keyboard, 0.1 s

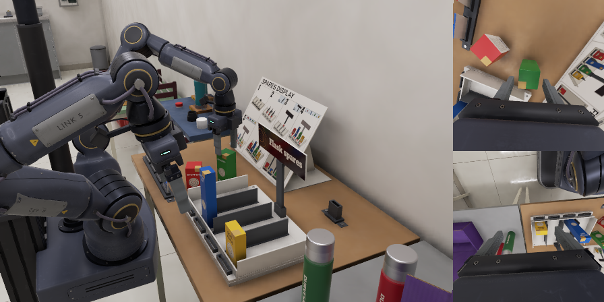R -108 374 629, 19 98 9, -40 0 92, 110. L -17 540 1166, 0 100 0, 70 0 72, 61. Base. Camera 667, -1 43 90, 100 3 0

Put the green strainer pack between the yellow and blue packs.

L> f7
